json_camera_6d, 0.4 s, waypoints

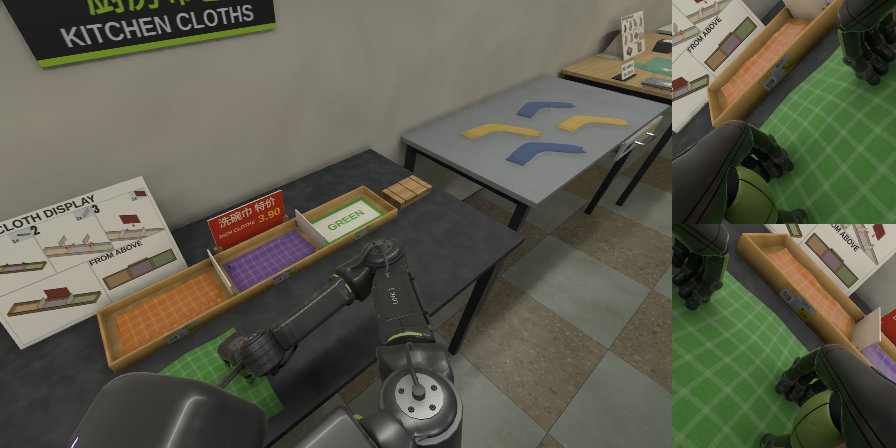R -220 337 753, 0 75 66, -76 -43 49, 41, tips 14 13 125, 21 69 125, 4 69 126, -13 68 121, -28 73 110. L -351 406 679, 1 74 68, 44 60 -66, 39, tips 14 -13 125, 21 -67 126, 4 -68 125, -12 -69 122, -28 -74 110. Base. Camera 764, -2 -75 -66
{"right": {"position": [-0.220, 0.337, 0.753], "rotation": [-0.653, 0.505, -0.565, -0.758, -0.431, 0.490], "gripper": 0.041, "thumb": [0.014, 0.013, 0.125], "index": [0.021, 0.069, 0.125], "middle": [0.004, 0.069, 0.126], "ring": [-0.013, 0.068, 0.121], "little": [-0.028, 0.073, 0.110]}, "left": {"position": [-0.351, 0.406, 0.679], "rotation": [0.896, -0.309, 0.319, 0.444, 0.602, -0.664], "gripper": 0.039, "thumb": [0.014, -0.013, 0.125], "index": [0.021, -0.067, 0.126], "middle": [0.004, -0.068, 0.125], "ring": [-0.012, -0.069, 0.122], "little": [-0.028, -0.074, 0.110]}, "base": [0.000, 0.000, 0.000]}

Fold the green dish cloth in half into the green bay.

{"right": {"position": [-0.226, 0.334, 0.759], "rotation": [-0.654, 0.505, -0.564, -0.757, -0.436, 0.488], "gripper": 0.023, "thumb": [0.015, 0.016, 0.125], "index": [0.021, 0.062, 0.125], "middle": [0.004, 0.060, 0.125], "ring": [-0.013, 0.060, 0.122], "little": [-0.028, 0.065, 0.110]}, "left": {"position": [-0.355, 0.402, 0.685], "rotation": [0.895, -0.310, 0.321, 0.446, 0.605, -0.659], "gripper": 0.022, "thumb": [0.015, -0.015, 0.125], "index": [0.021, -0.058, 0.126], "middle": [0.004, -0.060, 0.125], "ring": [-0.012, -0.061, 0.122], "little": [-0.028, -0.067, 0.110]}, "base": [0.000, 0.000, 0.000]}
